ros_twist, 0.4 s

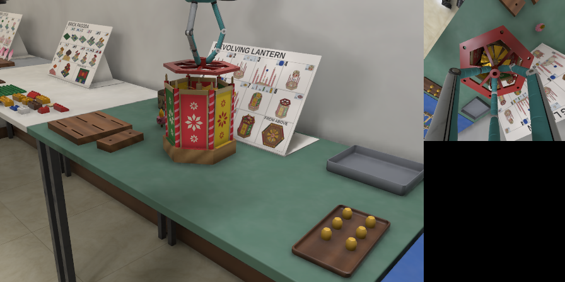R 526 -374 264, -1 -1 -100, 99 -10 -1, 19, tips 0 -15 198, 14 9 198, -14 8 199. Base. Camera -459 -789 448, 87 34 -36, 37 -93 1

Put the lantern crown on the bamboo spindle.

twist: {linear: {x: 0.001, y: 0.004, z: -0.001}, angular: {x: 0.00, y: 0.00, z: 0.00}}
gripper: {position: 0.005}
thumb: {thumb_x: 0.000, thumb_y: 0.000, thumb_z: 0.000}
index: {index_x: 0.000, index_y: 0.000, index_z: 0.000}
middle: {middle_x: 0.000, middle_y: 0.000, middle_z: 0.000}
cmd_vel: {linear: {x: 0.000, y: 0.000}, angular: {z: 0.000}}
